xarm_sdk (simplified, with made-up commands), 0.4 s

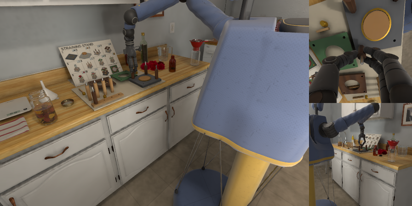R 749 -106 1014, 1 0 -100, -85 53 -1, 11, tips 0 -17 176, 15 17 177, -15 16 177. Base. Camera -37 776 1426, 48 -71 -52, -84 -54 -2
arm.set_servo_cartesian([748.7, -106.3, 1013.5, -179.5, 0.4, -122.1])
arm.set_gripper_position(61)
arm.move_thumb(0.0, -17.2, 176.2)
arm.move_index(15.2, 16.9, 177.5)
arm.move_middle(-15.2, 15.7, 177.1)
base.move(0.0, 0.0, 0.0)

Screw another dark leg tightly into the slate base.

arm.set_servo_cartesian([745.5, -107.4, 1014.0, -180.0, 0.7, -169.2])
arm.set_gripper_position(2)
arm.move_thumb(0.0, 12.0, 161.1)
arm.move_index(15.2, -5.4, 167.6)
arm.move_middle(-15.2, -4.5, 168.2)
